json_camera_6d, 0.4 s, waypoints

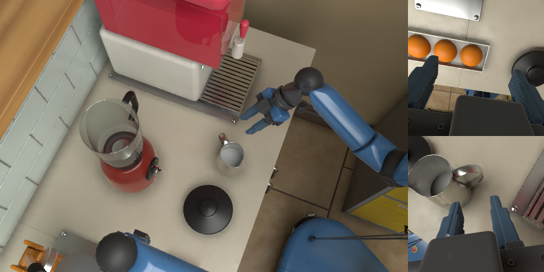R 130 -35 1245, -63 47 61, -31 -88 36, 37. L -161 291 995, 0 34 94, 37 -87 32, 94. Camera 1288, 0 -34 -94
{"right": {"position": [0.130, -0.035, 1.245], "rotation": [-0.707, -0.034, -0.706, -0.313, -0.881, 0.356], "gripper": 0.037}, "left": {"position": [-0.161, 0.291, 0.995], "rotation": [-0.929, -0.349, 0.125, 0.371, -0.872, 0.318], "gripper": 0.094}}

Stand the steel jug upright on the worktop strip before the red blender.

{"right": {"position": [0.132, -0.038, 1.257], "rotation": [-0.660, 0.029, -0.750, -0.393, -0.865, 0.313], "gripper": 0.037}, "left": {"position": [-0.161, 0.291, 0.995], "rotation": [-0.929, -0.349, 0.125, 0.371, -0.872, 0.319], "gripper": 0.094}}
